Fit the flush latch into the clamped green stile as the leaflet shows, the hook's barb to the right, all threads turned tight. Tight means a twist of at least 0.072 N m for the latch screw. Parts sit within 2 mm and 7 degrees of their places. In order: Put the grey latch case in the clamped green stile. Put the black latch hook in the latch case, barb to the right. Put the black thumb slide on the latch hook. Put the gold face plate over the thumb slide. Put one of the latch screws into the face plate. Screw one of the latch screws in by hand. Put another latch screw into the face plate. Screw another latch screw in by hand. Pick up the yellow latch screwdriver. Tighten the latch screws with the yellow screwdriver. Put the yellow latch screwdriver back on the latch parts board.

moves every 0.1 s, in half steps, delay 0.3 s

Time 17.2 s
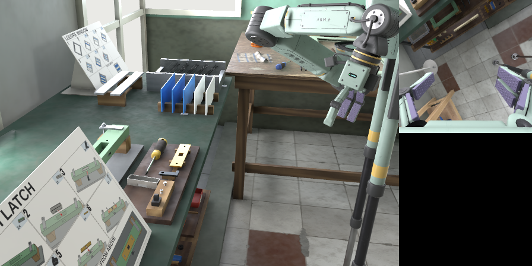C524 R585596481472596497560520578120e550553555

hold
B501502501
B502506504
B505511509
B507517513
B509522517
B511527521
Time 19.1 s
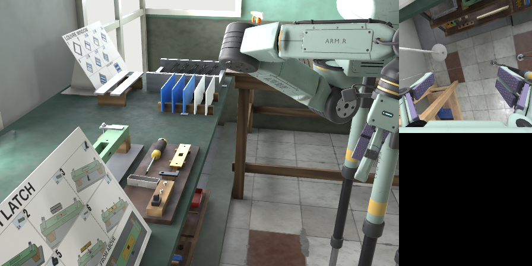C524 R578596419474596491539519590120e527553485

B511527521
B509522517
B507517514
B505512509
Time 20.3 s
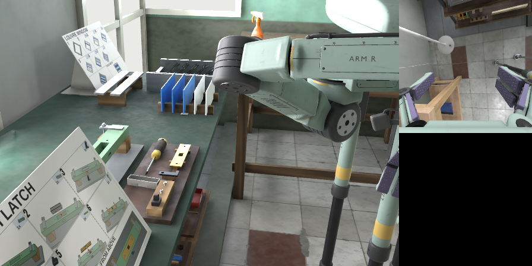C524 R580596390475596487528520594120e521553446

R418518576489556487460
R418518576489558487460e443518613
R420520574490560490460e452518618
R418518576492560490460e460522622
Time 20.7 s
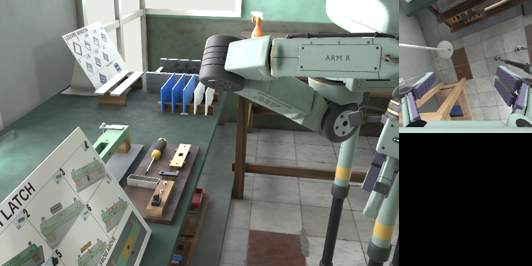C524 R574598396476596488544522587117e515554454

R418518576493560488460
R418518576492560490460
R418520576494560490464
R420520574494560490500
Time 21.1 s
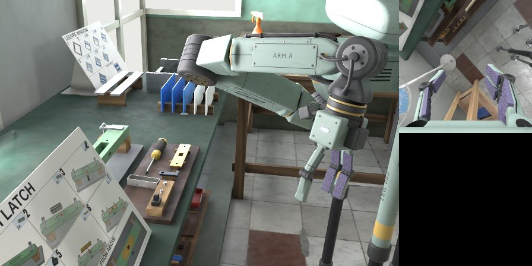C524 R554602414481598489582522553079e504559480

R420518574494560492500e520514635
R418518576494560492500e539498640
R420518576494558492500e544510624
R418518576496560492500
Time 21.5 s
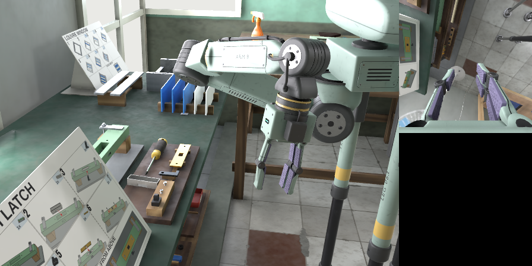C524 R537606430485598491598516511042e500568507

R418518576496560492500
R420518572496558492500e554508587
R418518576496560494500e566486581
R420518574498560494500e557492567
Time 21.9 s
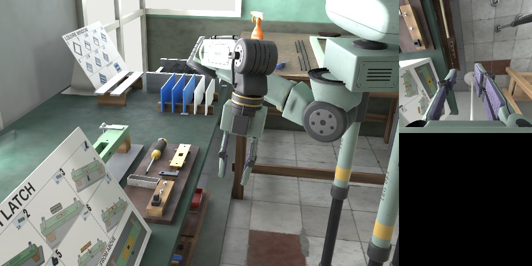C524 R519610447488599494594509467038e509571534

R420518574498560494500e544506550
R418520574498560494500e538510542
R420518574498560494500
R420518574500560494500
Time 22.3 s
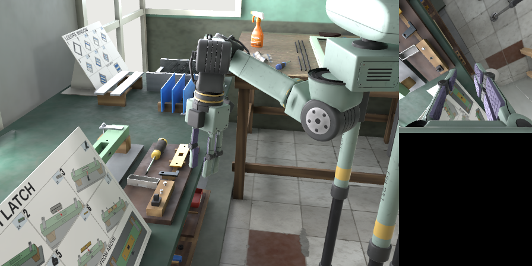C524 R502614463492600495571502429038e520572551

R420520574500560496500
R420522572502558496500e513500513
R418522574502560496500e508498506
R420522572502560496500
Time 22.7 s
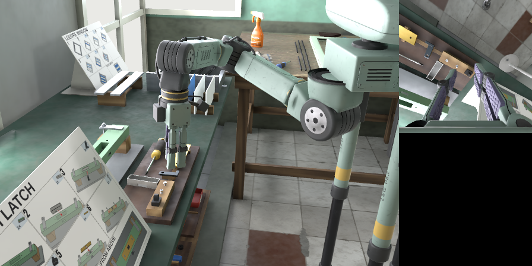C524 R484619479496600497533499406038e527574559

R429520565502554496500
R442516551502544498500
R467508528502524500500
R490502508
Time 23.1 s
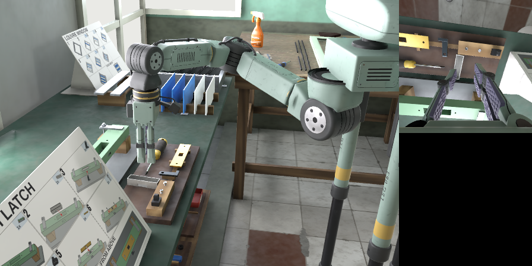C524 R467624495499600499489499401038e529575561

hold
hold
hold
R506526496500500500500e504504504
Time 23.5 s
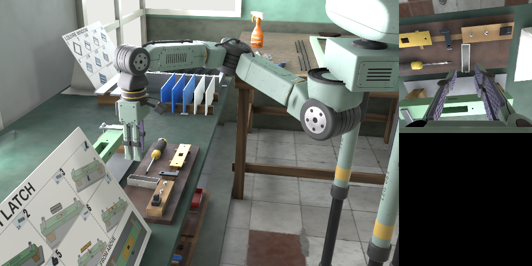C524 R461625501500600500473500404038e528576560

R512554495
R514570495
R514566497
R510554498
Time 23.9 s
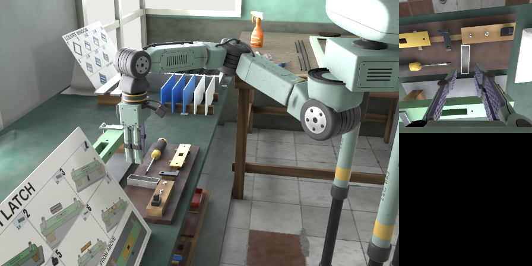C524 R462629500500600500473500404038e528576560

R504538500e502514504
R500520500
hold
hold
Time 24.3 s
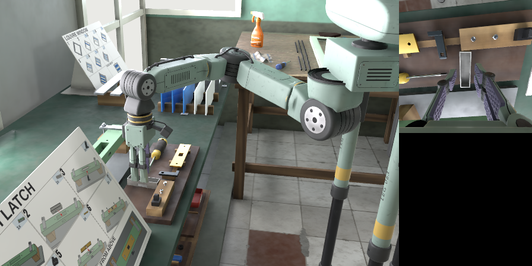C524 R464642499500600500474500404038e529583563

R500498498500500500476
hold
R500500500
hold
hold
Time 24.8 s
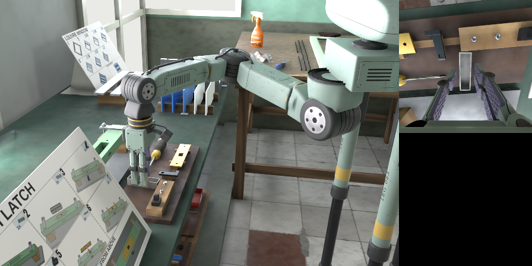C524 R464643499500600500474500404038e529584563

hold
hold
hold
hold
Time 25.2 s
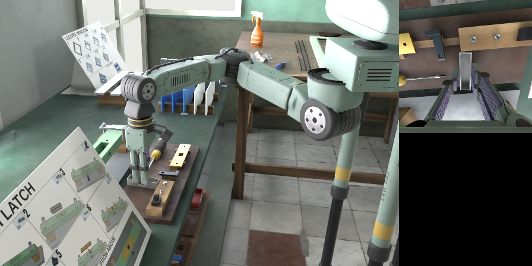C524 R464643499500600500474500404025e529584563

hold
R498478500500496500500
R496452502500484500500
R488426507500454500500
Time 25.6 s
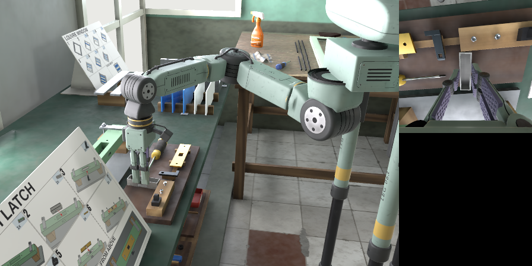C524 R464643499500600500474500404024e529584563

R475414515500422500500e493472488
R457418526500400500500e485474481
R438436535502392500500e475486475
R422462542500392500500e467502470
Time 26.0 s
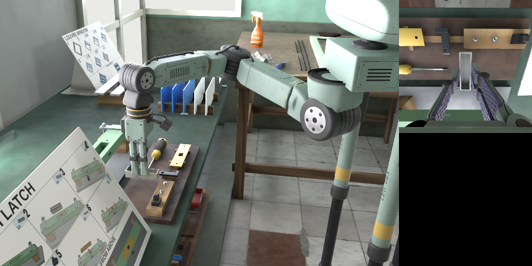C524 R463634500500600500489500401024e529581562

R414488548500398502500e463510468
R409502552502402502500e460510462
R412508550502406502500e460510458
R434518537502430502500e468512466
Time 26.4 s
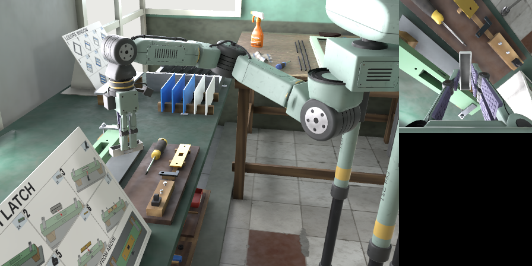C524 R451620507501600499562499421024e524578557

R459524524502458504500e483512483
R479518513502478504500
hold
R500502500
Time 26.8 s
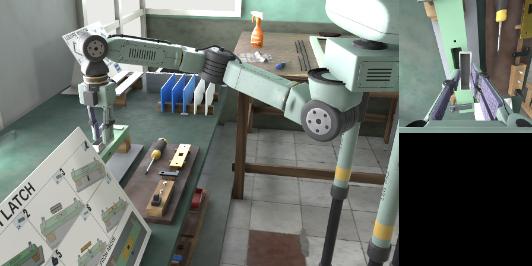C524 R434621517502600499596498474024e515580548

hold
hold
R502504500
R502510500500502500500
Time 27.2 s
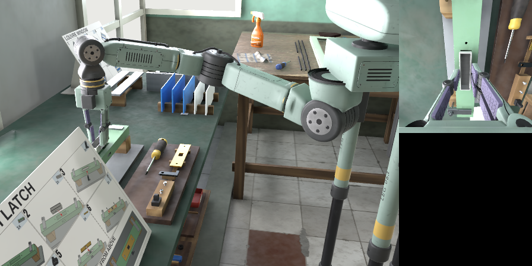C524 R431624518500600500599500483024e515581548

R502514502
R500516500
R500518500
R500516500
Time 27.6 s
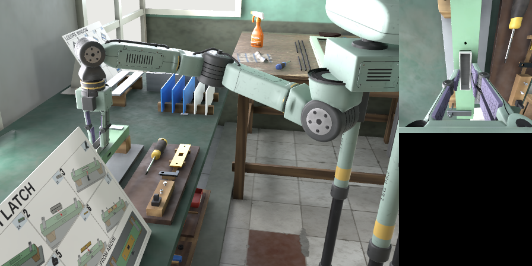C524 R431625518500600500598500482024e515582548

R500510500
R500504500
hold
hold
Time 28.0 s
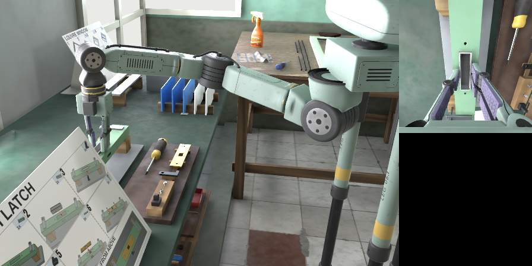C524 R431629518500600500598500482024e515584549

R500500500500500500510
hold
hold
hold
hold
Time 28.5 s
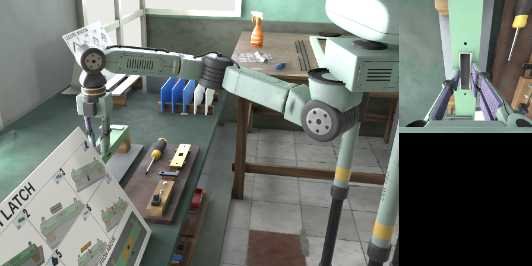C524 R431629518500600500598500482025e515585549

hold
R516484497500490502506
R534472494502476504500
R563480489504456510500e552488553
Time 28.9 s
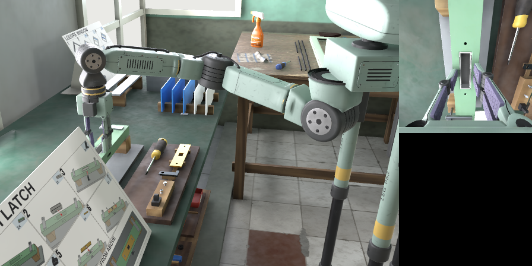C524 R431629518500600500598500482034e515585549

R585496484505440514500
R597504485507434514500
R599504483509432512500
R599506483511430513500e574508552
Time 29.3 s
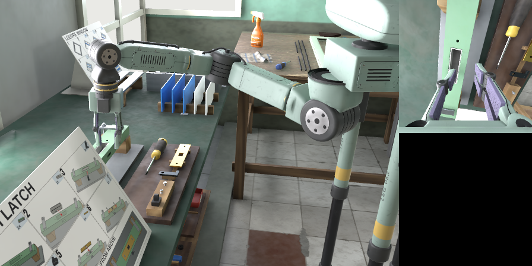C524 R439625517495600501600505500040e521583555

R597506483515430513500
R597512483518432511500
R595522482520430511500
R591538482522428511500e569520531
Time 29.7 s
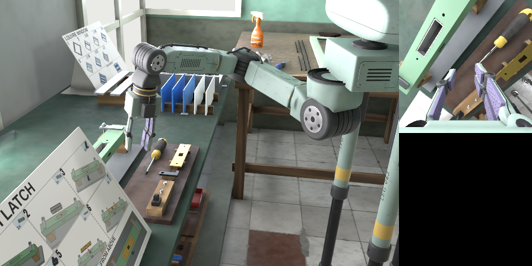C524 R462626513481598504583514555040e537585569

R583548484523432511500
R567550487522444509500
R549544490516456507500
R526526495508476502500
